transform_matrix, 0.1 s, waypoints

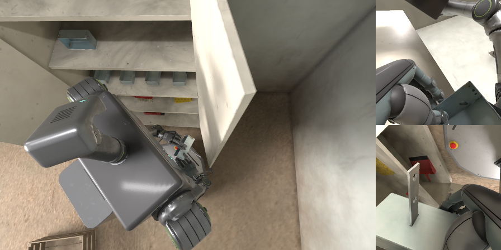R 178 10 682, 10 92 37, -14 38 -91, 85, tips 20 5 148, 25 108 149, 4 108 149, -15 108 144, -33 107 130. L 216 31 737, 38 -90 -24, -4 24 -97, 3, tips 16 -42 149, 27 -63 149, 7 -63 148, -12 -51 66, -26 -50 60. Camera 182 -205 1994, 12 25 -96, 75 -65 -8
right matrix: 0.984 -0.144 0.102 0.178 -0.039 0.385 0.922 0.010 -0.172 -0.912 0.373 0.682; gripper: 0.085; thumb: 0.020 0.005 0.148; index: 0.025 0.108 0.149; middle: 0.004 0.108 0.149; ring: -0.015 0.108 0.144; little: -0.033 0.107 0.130
left matrix: -0.926 -0.044 0.375 0.216 -0.374 0.241 -0.896 0.031 -0.051 -0.970 -0.239 0.737; gripper: 0.003; thumb: 0.016 -0.042 0.149; index: 0.027 -0.063 0.149; middle: 0.007 -0.063 0.148; ring: -0.012 -0.051 0.066; little: -0.026 -0.050 0.060

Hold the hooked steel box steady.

right matrix: 0.984 -0.146 0.099 0.178 -0.036 0.383 0.923 0.010 -0.173 -0.912 0.372 0.682; gripper: 0.070; thumb: 0.020 0.040 0.145; index: 0.025 0.090 0.149; middle: 0.005 0.099 0.148; ring: -0.015 0.103 0.145
left matrix: -0.926 -0.044 0.375 0.216 -0.374 0.241 -0.896 0.031 -0.051 -0.969 -0.240 0.737; thumb: 0.017 -0.044 0.148; index: 0.027 -0.065 0.149; middle: 0.007 -0.066 0.148; ring: -0.012 -0.050 0.067
